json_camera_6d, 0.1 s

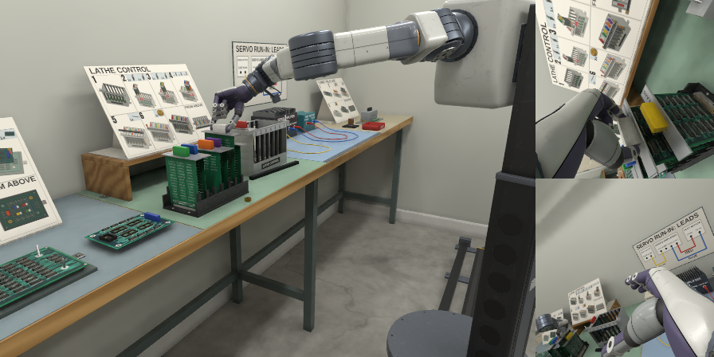R 505 -487 1499, -78 40 -48, -63 -50 60, 96, tips 15 -12 123, 21 106 124, 4 106 125, -13 107 122, -28 104 102. L -139 -152 1138, -34 89 -30, 84 15 -52, 26, tips 15 -18 124, 14 -74 125, 7 -43 67, -9 -40 59, -21 -40 53. Base. Camera 1216, -1 -96 -29
{"right": {"position": [0.505, -0.487, 1.499], "rotation": [0.006, -0.767, -0.642, -0.626, -0.504, 0.595], "gripper": 0.096, "thumb": [0.015, -0.012, 0.123], "index": [0.021, 0.106, 0.124], "middle": [0.004, 0.106, 0.125], "ring": [-0.013, 0.107, 0.122], "little": [-0.028, 0.104, 0.102]}, "left": {"position": [-0.139, -0.152, 1.138], "rotation": [0.417, 0.430, 0.801, 0.843, 0.147, -0.518], "gripper": 0.026, "thumb": [0.015, -0.018, 0.124], "index": [0.014, -0.074, 0.125], "middle": [0.007, -0.043, 0.067], "ring": [-0.009, -0.040, 0.059], "little": [-0.021, -0.040, 0.053]}, "base": [0.000, 0.000, 0.000]}

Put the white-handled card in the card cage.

{"right": {"position": [0.505, -0.487, 1.499], "rotation": [0.007, -0.767, -0.642, -0.626, -0.504, 0.595], "gripper": 0.096, "thumb": [0.015, -0.012, 0.123], "index": [0.021, 0.106, 0.124], "middle": [0.004, 0.106, 0.125], "ring": [-0.013, 0.107, 0.122], "little": [-0.028, 0.104, 0.102]}, "left": {"position": [-0.140, -0.201, 1.124], "rotation": [0.416, 0.431, 0.801, 0.843, 0.147, -0.517], "gripper": 0.011, "thumb": [0.017, -0.047, 0.116], "index": [0.019, -0.044, 0.116], "middle": [0.007, -0.043, 0.065], "ring": [-0.010, -0.041, 0.058], "little": [-0.021, -0.041, 0.052]}, "base": [0.000, 0.000, 0.000]}
